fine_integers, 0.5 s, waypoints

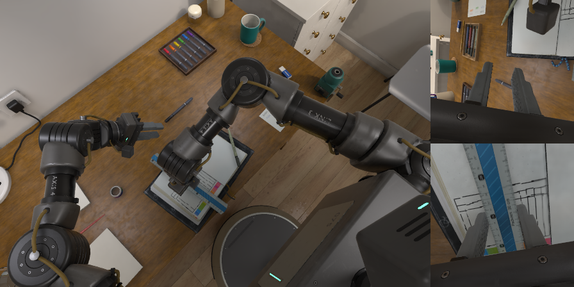R 455 49 55, 4 0 -100, 16 -99 0, 39. L 603 19 209, -26 -73 -64, 5 65 -76, 26. Camera 261 107 929, 24 -24 -94, -70 -71 0
45481,4851,5546,-31310,-2500,-576,3888,60329,1896,20869,-2324,-26529,12133,2638

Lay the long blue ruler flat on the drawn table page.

45451,4771,2587,-31310,-2501,-574,5288,60341,1874,20862,-2326,-26534,12133,2638
